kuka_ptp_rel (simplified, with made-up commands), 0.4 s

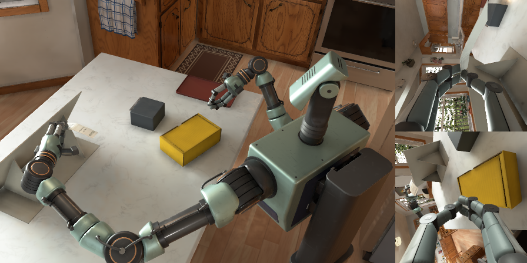R joints 34 5 105 64 -107 138, 543 -64 1111, 16 81 -56, -11 -55 -83, 0, tips 0 -6 145, 12 3 146, -12 3 146. L joints 21 70 76 134 -57 -64, 612 501 1220, 78 -61 -14, -11 8 -99, 0, tips 0 7 145, 12 -6 146, -12 -6 146. Torso joints 721. Base. Camera -364 758 2073, 57 -47 -67, -61 -79 4

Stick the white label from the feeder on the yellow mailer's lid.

R: PTP_REL {A1 0.10, A2 0.06, A3 -0.36, A4 0.02, A5 0.10, A6 -0.17}
L: PTP_REL {A1 0.33, A2 -0.36, A3 -0.07, A4 -0.60, A5 -0.15, A6 0.27}
SET_base({forward -18.6, left 22.3, turn_left 4.38})
